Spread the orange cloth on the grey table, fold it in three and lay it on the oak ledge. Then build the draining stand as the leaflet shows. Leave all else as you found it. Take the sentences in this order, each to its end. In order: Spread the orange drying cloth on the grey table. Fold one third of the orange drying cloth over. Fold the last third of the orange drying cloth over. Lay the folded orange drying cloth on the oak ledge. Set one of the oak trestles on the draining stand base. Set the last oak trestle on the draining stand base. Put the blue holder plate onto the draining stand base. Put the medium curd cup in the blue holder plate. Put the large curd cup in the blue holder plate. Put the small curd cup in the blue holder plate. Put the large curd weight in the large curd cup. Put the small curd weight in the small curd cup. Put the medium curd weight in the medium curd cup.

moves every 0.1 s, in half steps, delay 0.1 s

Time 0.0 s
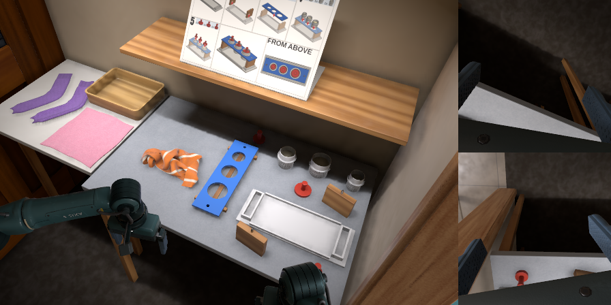C547 R531701312501600501403501523110e544653239 L447711365501600501403500523110e374667349

hold
R500494500 L500494500
R500480500e500482500 L500480500e500482500
R500464500e500464500 L500464500e500464500
R500458500e500456500 L500458500e500456500
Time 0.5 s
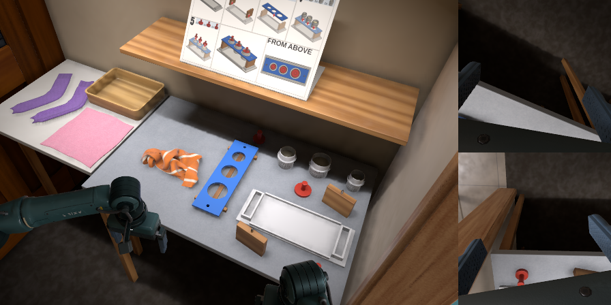C547 R531697313501600501403501523110e544649239 L447707365501600501403501523110e374663349

R500468500e500464500 L500468500e500464500
R500480500e500478500 L500480500e500478500
L500494500
R500500500
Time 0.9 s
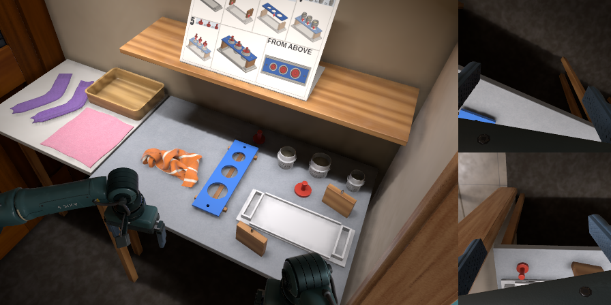C547 R531692312501600501403501523110e544644239 L447703365501600501403500523110e374658349

hold
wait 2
R502500499
R504502495501504502500
R508506493502508504500
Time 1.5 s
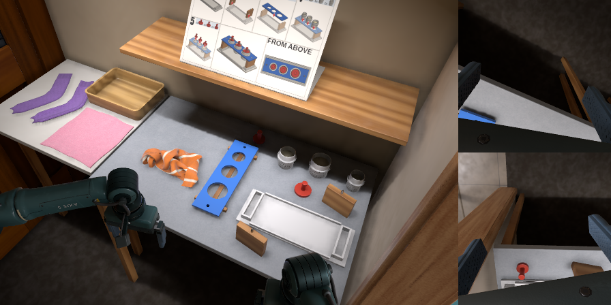C547 R531692312501600501403501523110e544645238 L447703365501600501403500522110e374658349

R511510492502510504500e506516486
R512514489501512506500e507520483
R511518487502514508500e507528480
R511524487503516510500e509538479
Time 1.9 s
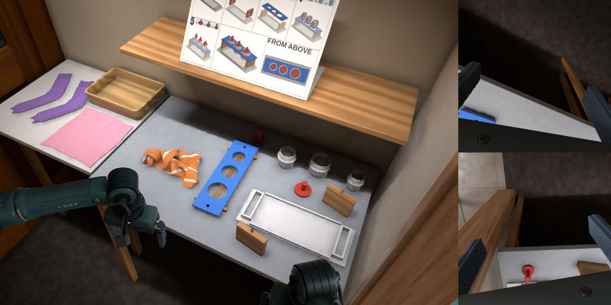C547 R533695310497600502405496531110e545649235 L447703365501600501403500522110e374658349

R510528490504516512500e510544481
R507532492502516512500e512552484
R500536496501516515500e512556489
R492540502501516515500e512562498
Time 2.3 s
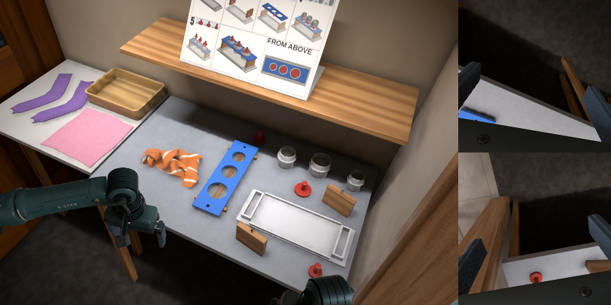C547 R535701308489599505410487541110e548660231 L447703365501600501403500522110e374658349

R484542509501514515500e512564505
R475544516500510516500e511566517
R465542523499506514500e510564527
R456540528499502514500e509562538
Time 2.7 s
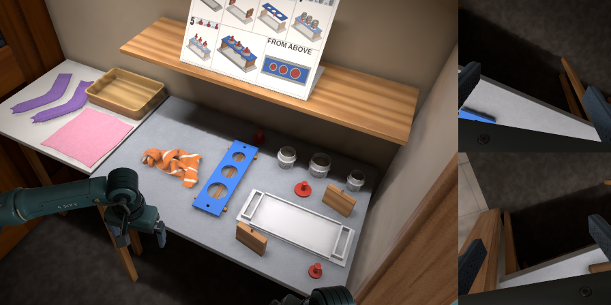C547 R532708310479597508415478548110e550670233 L447703365501600501403500522110e374658349

R446534536498498513500e508560548
R440528541498496508500e504548559
R438522545497494504500e501536570
R435516544496492502500e499524571
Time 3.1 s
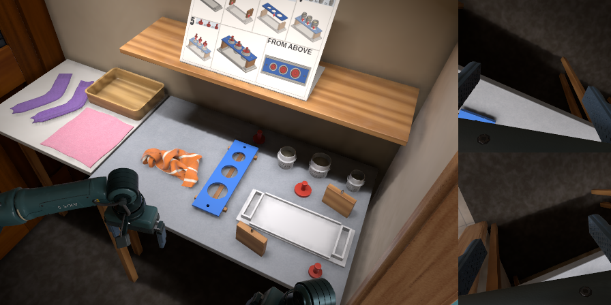C547 R520717318470595505417471548110e551684246 L447703365500600501403500522110e374658349

R434510542497490499500e496514573
R435504540497488495500e492508575
R438500538499488489500e491494573
R443498533500488487500e490486569
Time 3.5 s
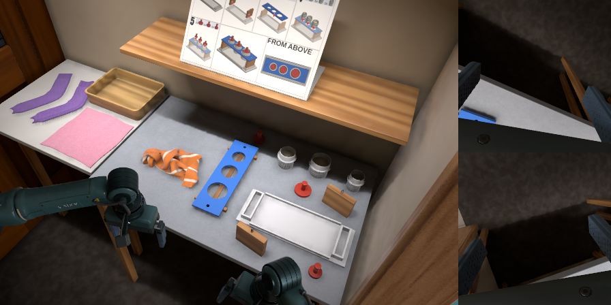C547 R507719327472596501413475543110e550685262 L447703365501600501403500522110e374658349

R450494529501488486500e486480567
R455492526500490484500e484476563
R463492524499492482500e485472556
R472492520500492484500e484468547
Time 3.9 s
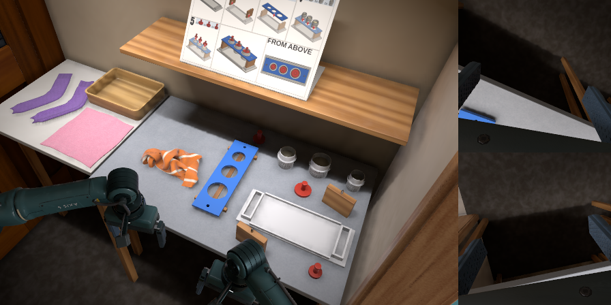C547 R497717333483599499408485536110e546681275 L447703365501600501403500522110e374658349

R476492515502494483500e487466539
R482492512503496485500e485472531
R487492509502496487500e488476525
R492494507501496490500e490482519
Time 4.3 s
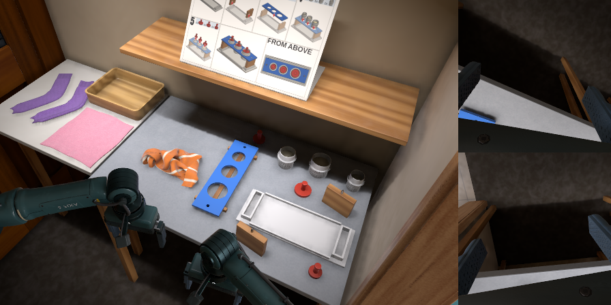C547 R492716336495600499405495532110e543674282 L447703365501600501403500522110e374658349

R496496505501498493500e491482514
R497496504502500495500
R499498503501500497500
hold
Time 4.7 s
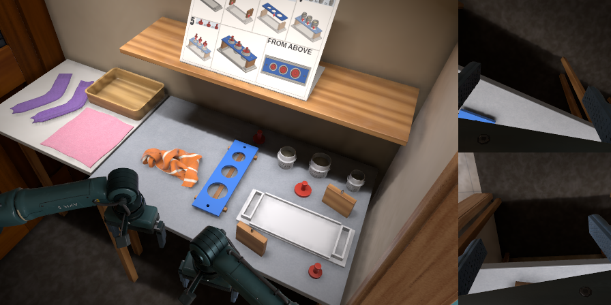C547 R491715337500600500405500531110e542672284 L447703365501600501403500522110e374658349

hold
R500500500
hold
B505502499
B513505497
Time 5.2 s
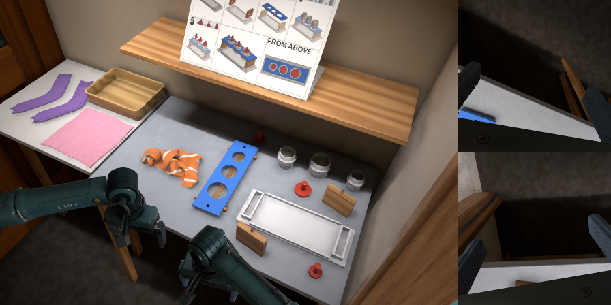C547 R491715337500600500405500531110e542672285 L447703365501600501403500523110e374658349

B522509494
B531513492
B540517490
B548520488
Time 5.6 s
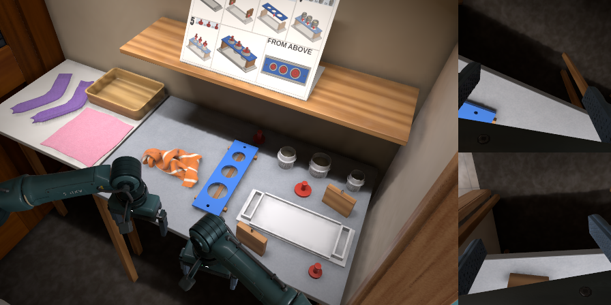C547 R491715349500600500406500533110e541672295 L448703377501600501403500525110e374658363

B554522486
B559524484
B563526483
B566527483
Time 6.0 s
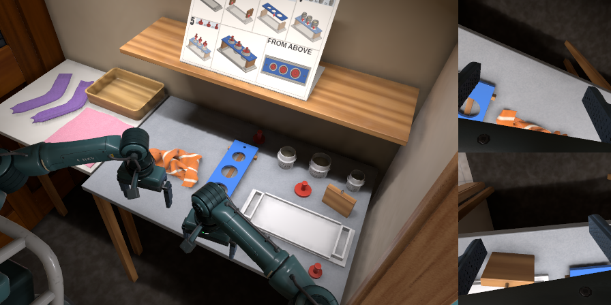C547 R492715371500600500407500537110e539672315 L449703401501600501404500529110e375658390

B566527483
B566527483
B563526484
B561525484
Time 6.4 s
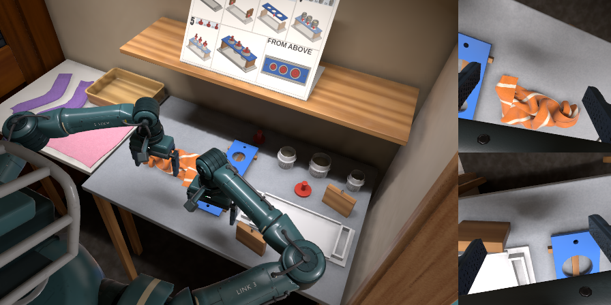C547 R493715393500600500409500541110e538672332 L452703426501600500406500533110e377658414

B556523485
B551521487
B544518489
B536515491
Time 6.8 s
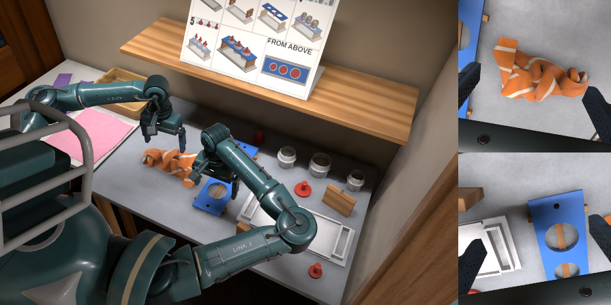C547 R495715414500600500411500545110e537672352 L455703448501600500407500537110e380658441

B527511493
B518507495
B509504497
hold
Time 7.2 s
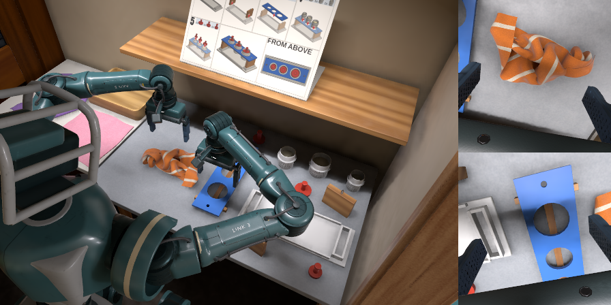C547 R496715424500600500412500547110e538672363 L457703459501600500408500539110e382658454

hold
hold
hold
hold
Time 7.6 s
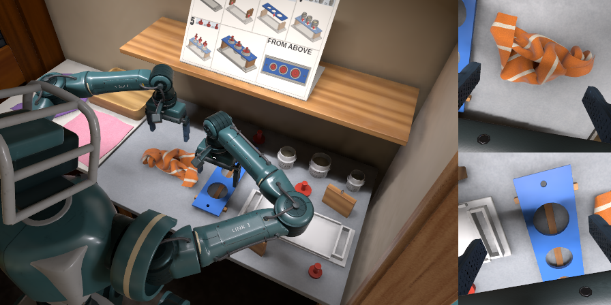C547 R496715424500600500412500547110e537672363 L457703459501600500408500539110e382658455

hold
R483514511500500500482 L491498500494494497497
R466528525499500498460 L481496499487490493491
R446544538499498498461 L470496500479484491500
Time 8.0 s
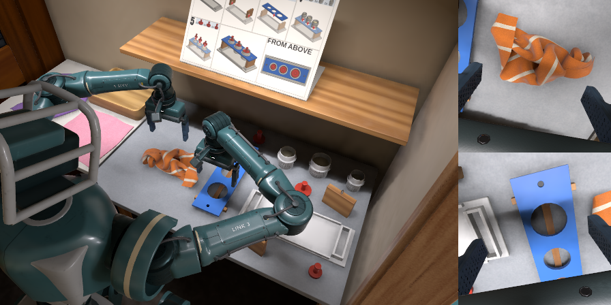C547 R494717425500600500412500547104e537672364 L456702459502600498407503536103e381659455

R436550546499498498460 L468494499476480490495
R431558549499498498460 L465492498474478489500
R432556550499498498460 L463492499473480487494
R433556549499498498460 L463492499473480487500
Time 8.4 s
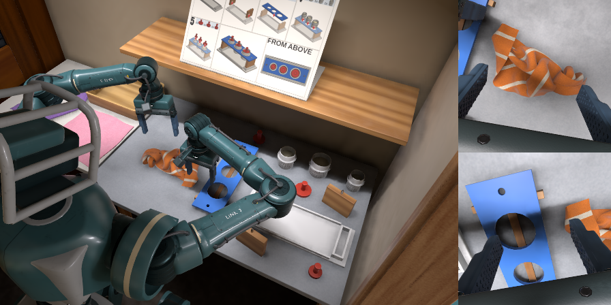C547 R480729436502600498411503545063e528678382 L448701458513597480403517519090e368663459

R434554547501498497465e447520567 L464492501474480489495
R446544538501498497500e452512555 L464492501474478489500
R459532529 L464490501473478487494
R479516516 L465490498473478487500
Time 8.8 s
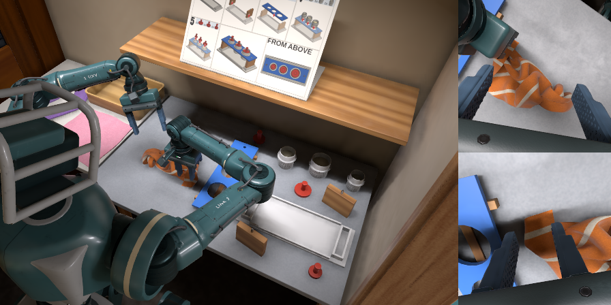C547 R468738445504600498410505544028e519681393 L441699459526590465404527500079e356668461

R493506504 L466490500474480489495
L466490500474480489500
L467490502474480489494
L465488503473478487500
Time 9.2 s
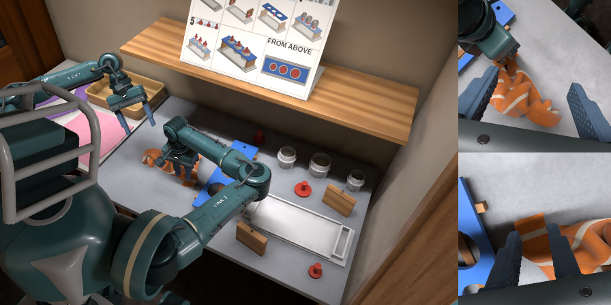C547 R467739445504600498410504544028e518682394 L434697459539579453408533480068e344674460

L465488503473478487495
L465488503474480489500
L468488504475480488497
L472490504479484491500
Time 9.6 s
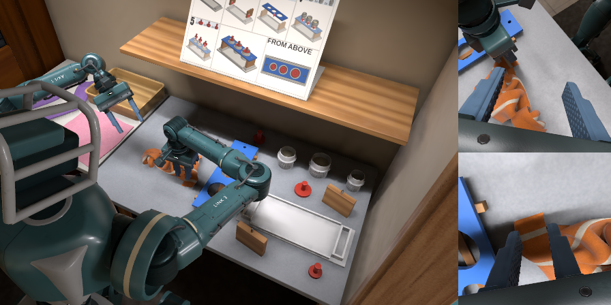C547 R467739445504600498410504544028e518682394 L427694460553566447416536460060e332678457

L479494502485488492500
L489496501491494496500
hold
hold
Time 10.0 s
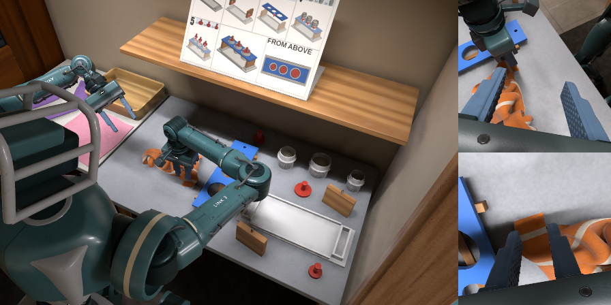C547 R467739445504600498410504544028e518682394 L424693460558560445419535453060e328680455

hold
R498528501
R498556501
R500566500
R500554500
